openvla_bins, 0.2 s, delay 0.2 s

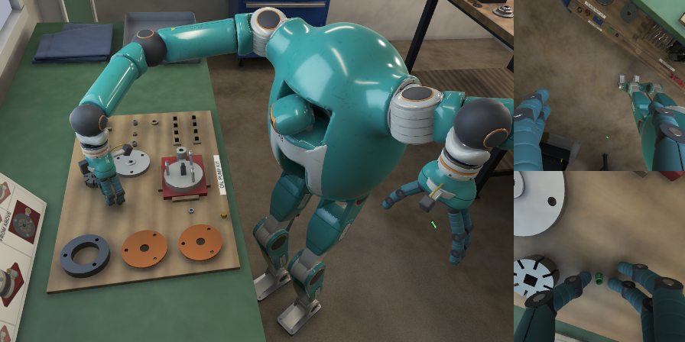R -382 61 1034, -6 73 68, 67 53 -51, 27, tips 0 -19 145, 12 32 147, -12 18 147. L 299 102 728, -8 72 69, -66 -56 51, 126, tips 0 75 145, 12 -74 147, -12 -74 147. Base. Camera 822, 7 -72 -69

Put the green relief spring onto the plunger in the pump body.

128 128 128 128 128 128 30 128 128 128 128 128 128 128 128 128 128 128 128 128 128 128 255 128 128 128 128 128 128 128 128 128 128 128 128
